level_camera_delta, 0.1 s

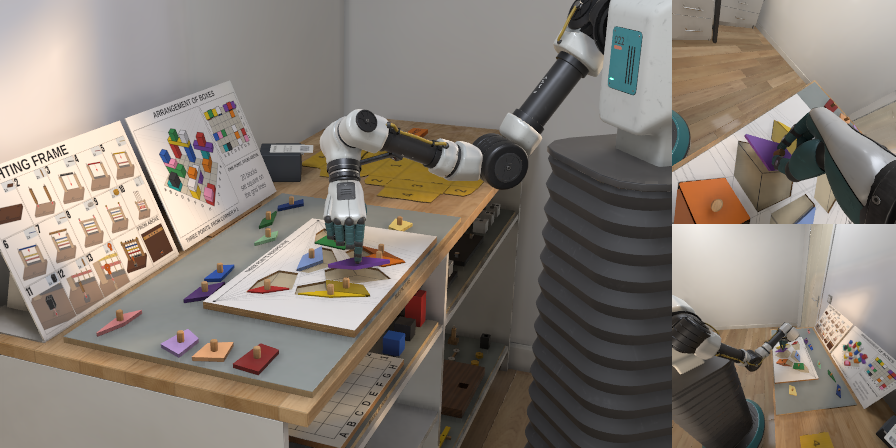R 41 630 1551, 7 100 -2, -1 -2 -100, 2, tips 16 34 124, 16 56 125, 6 45 64, -10 43 57, -22 42 52. Base. Camera 1567, 0 34 94, 100 0 0

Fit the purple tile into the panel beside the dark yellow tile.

R500517501497499498498t500506498i501494498m500499501r500499501l501499501 B500500500
